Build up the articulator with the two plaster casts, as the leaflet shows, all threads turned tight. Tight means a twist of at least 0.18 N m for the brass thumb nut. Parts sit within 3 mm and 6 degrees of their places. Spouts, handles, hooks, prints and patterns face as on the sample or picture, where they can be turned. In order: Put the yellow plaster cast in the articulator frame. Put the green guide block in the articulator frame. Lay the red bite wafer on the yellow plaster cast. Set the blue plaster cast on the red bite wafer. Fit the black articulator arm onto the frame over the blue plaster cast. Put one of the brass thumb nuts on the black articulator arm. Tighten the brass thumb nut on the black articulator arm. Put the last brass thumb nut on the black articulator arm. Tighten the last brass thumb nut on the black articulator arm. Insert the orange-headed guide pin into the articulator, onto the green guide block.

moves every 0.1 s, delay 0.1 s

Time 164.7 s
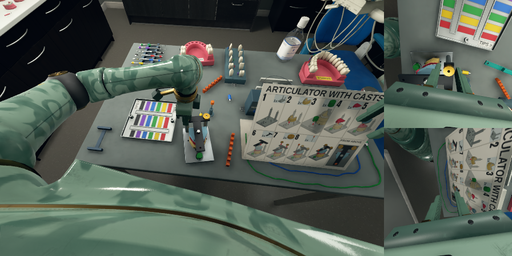C560 R596573293500600500499500600032e636528232 L496621329500600500504500600034e425571317 E515560

L500499500500447500500
L500499500501447500500
L499499500501447500500e499495502
L499499500500447500500
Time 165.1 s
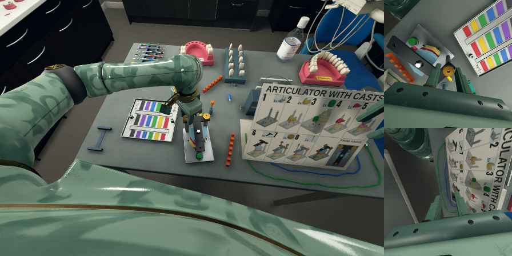C560 R596573293500600500499500600032e636528232 L497620329500600500434500575034e425567319 E515560

L500499499500447500500
L500500499501447500500
L500500500501447500500
L500499500500447500500
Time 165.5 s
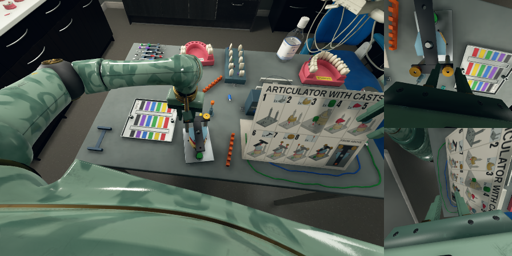C560 R596574293500600500499500600032e636528232 L497620329500600500400500506034e424564320 E515560

L500499500500448500500
L500500499501447500500e500496502
L500499500501447500500
L500499500500447500500
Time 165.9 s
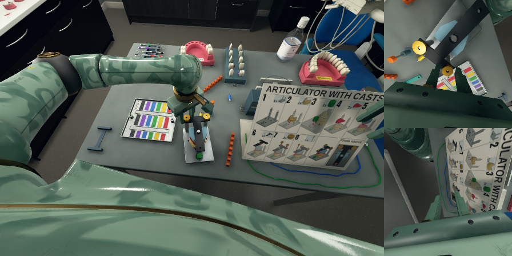C560 R596573293500600500500500600032e636528232 L497620329500600500425500434034e424561321 E515560

L500499500500448500500
L500500499500447500500
L499500499500447500500
L499499500500447500500
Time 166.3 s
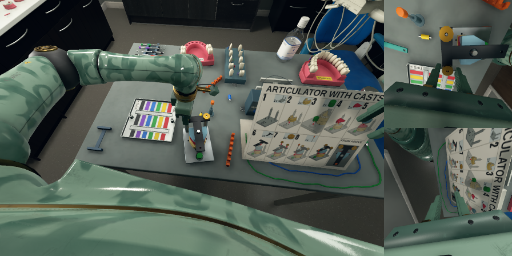C560 R596573293500600500499500600032e636528232 L497620329500600500494500400034e424558322 E515560

L500499500501447500500
L500500499501448500500e501496501
L500499499500447500500
L500499500500447500500
